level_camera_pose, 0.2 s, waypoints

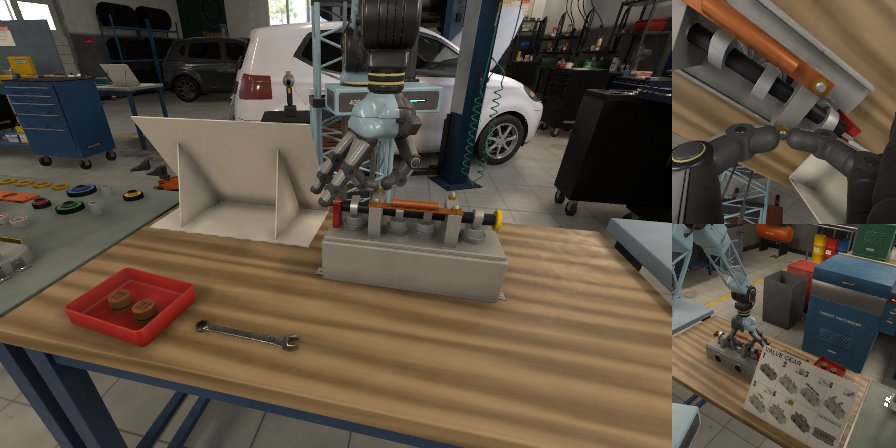R 83 234 588, 0 100 1, -95 1 -32, 6, tips 0 -17 157, 30 118 163, 0 13 159, -30 116 164. Base. Camera 394, 0 47 88, 100 0 0
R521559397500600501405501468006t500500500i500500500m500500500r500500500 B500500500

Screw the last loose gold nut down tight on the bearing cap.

R521559397501600501400501510000t500502499i500500499m500497499r500497502
